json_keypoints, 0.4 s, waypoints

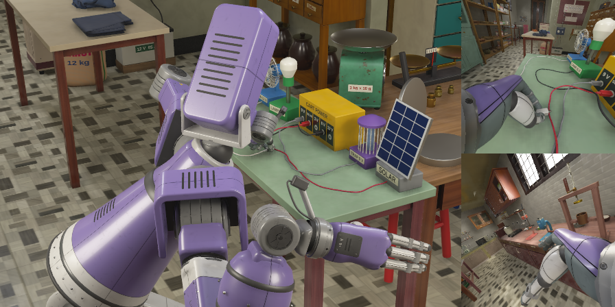R 424 -378 330, 64 60 -49, 73 -68 12, 96, tips 15 -12 123, 21 106 124, 4 106 125, -13 107 122. L 311 668 16, 45 40 -80, 67 -74 0, 0, tips 15 -35 124, 16 -58 125, 6 -43 72, -10 -40 63. Base. Camera 118 -1437 1030, 3 90 -44, 100 -5 -3
{"right": {"points": [347.9, -449.9, 388.8, 382.3, -339.2, 323.1, 466.5, -417.7, 337.3], "thumb": [14.9, -12.0, 123.1], "index": [21.1, 105.6, 124.2], "middle": [3.9, 106.3, 125.3], "ring": [-12.6, 106.7, 121.6]}, "left": {"points": [256.5, 619.8, 111.4, 317.3, 660.2, 15.7, 303.8, 675.3, 15.6], "thumb": [15.0, -35.5, 123.6], "index": [15.8, -57.9, 125.0], "middle": [6.2, -43.5, 71.6], "ring": [-10.1, -40.0, 62.9]}, "base": [0.0, 0.0, 0.000]}

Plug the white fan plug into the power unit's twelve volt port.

{"right": {"points": [347.8, -450.0, 388.9, 382.3, -339.2, 323.1, 466.5, -417.8, 337.3]}, "left": {"points": [285.3, 613.4, 147.9, 348.6, 649.7, 52.1, 336.3, 665.4, 52.0], "thumb": [16.3, -49.9, 118.2], "index": [18.0, -43.9, 119.4], "middle": [6.3, -43.6, 67.2], "ring": [-10.1, -40.5, 59.3]}}
